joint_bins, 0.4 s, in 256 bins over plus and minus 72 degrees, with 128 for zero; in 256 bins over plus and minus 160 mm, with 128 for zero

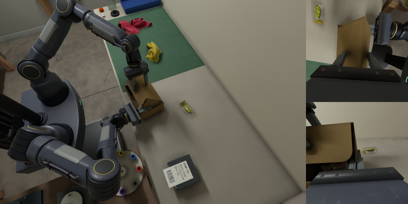R joints 36 69 34 126 -20 -77 126, 542 -132 103, 98 17 -11, 17 -99 1, 2. L joints 2 55 40 76 145 -63 -37, 531 -33 166, -3 -35 -94, -98 -16 9, 65. Torso joints 517. Base. Camera 470 -489 820, 12 46 -88, 94 -34 -4

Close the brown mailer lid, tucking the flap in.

128 128 128 128 128 128 128 0 128 130 128 126 129 126 127 151 128 128 128 128
